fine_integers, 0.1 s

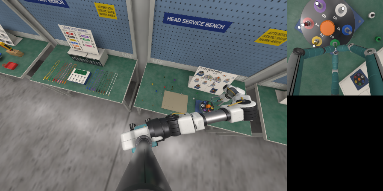R 129 -853 148, 3 1 -100, 94 -34 3, 7, tips 0 -7 199, 8 6 199, -11 7 200. Base. Camera 27 -30 1179, 35 -9 -93, -26 -96 -1
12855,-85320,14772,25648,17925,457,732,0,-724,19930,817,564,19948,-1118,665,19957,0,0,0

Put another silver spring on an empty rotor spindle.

12863,-85268,14409,25659,17894,475,0,0,-305,19803,0,116,19650,-184,266,19648,-3,17,0
